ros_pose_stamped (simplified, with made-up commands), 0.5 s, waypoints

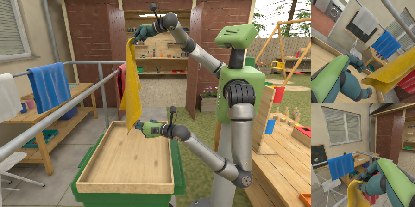R 592 106 1476, 70 26 -67, 60 -72 34, 0, tips 14 36 125, 25 50 125, 4 52 126, -10 43 56, -22 42 50. L 482 264 1080, 56 -81 -20, -82 -57 -1, 52, tips 15 -13 124, 24 -80 125, 6 -80 125, -10 -40 66, -22 -39 59. Camera 217 979 1473, 26 -90 -36, -96 -27 -1
right_pose: {position: {x: 0.5916, y: 0.1063, z: 1.4764}, orientation: {x: 0.834, y: 0.372, z: 0.407, w: 0.024}}
right_gripper: {position: 0.0003}
right_thumb: {thumb_x: 0.0137, thumb_y: 0.0357, thumb_z: 0.1255}
right_index: {index_x: 0.0252, index_y: 0.0498, index_z: 0.1255}
right_middle: {middle_x: 0.0039, middle_y: 0.0522, middle_z: 0.1258}
right_ring: {ring_x: -0.0103, ring_y: 0.0432, ring_z: 0.0560}
right_little: {little_x: -0.0219, little_y: 0.0417, little_z: 0.0504}
left_pose: {position: {x: 0.4817, y: 0.2643, z: 1.0797}, orientation: {x: 0.684, y: -0.362, z: 0.562, w: 0.293}}
left_gripper: {position: 0.0517}
left_thumb: {thumb_x: 0.0151, thumb_y: -0.0134, thumb_z: 0.1242}
left_index: {index_x: 0.0238, index_y: -0.0800, index_z: 0.1253}
left_middle: {middle_x: 0.0061, middle_y: -0.0801, middle_z: 0.1255}
left_ring: {ring_x: -0.0102, ring_y: -0.0400, ring_z: 0.0661}
left_little: {little_x: -0.0217, little_y: -0.0389, little_z: 0.0593}

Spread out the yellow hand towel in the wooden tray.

right_pose: {position: {x: 0.5915, y: 0.1062, z: 1.4766}, orientation: {x: 0.834, y: 0.372, z: 0.407, w: 0.023}}
right_gripper: {position: 0.0000}
right_thumb: {thumb_x: 0.0171, thumb_y: 0.0610, thumb_z: 0.1165}
right_index: {index_x: 0.0210, index_y: 0.0387, index_z: 0.1216}
right_middle: {middle_x: 0.0054, middle_y: 0.0414, middle_z: 0.1203}
right_ring: {ring_x: -0.0104, ring_y: 0.0434, ring_z: 0.0559}
right_little: {little_x: -0.0215, little_y: 0.0417, little_z: 0.0504}
left_pose: {position: {x: 0.4818, y: 0.2644, z: 1.0799}, orientation: {x: 0.684, y: -0.362, z: 0.562, w: 0.293}}
left_gripper: {position: 0.0518}
left_thumb: {thumb_x: 0.0149, thumb_y: -0.0131, thumb_z: 0.1242}
left_index: {index_x: 0.0237, index_y: -0.0806, index_z: 0.1256}
left_middle: {middle_x: 0.0061, middle_y: -0.0800, middle_z: 0.1255}
left_ring: {ring_x: -0.0103, ring_y: -0.0400, ring_z: 0.0656}
left_little: {little_x: -0.0211, little_y: -0.0390, little_z: 0.0591}
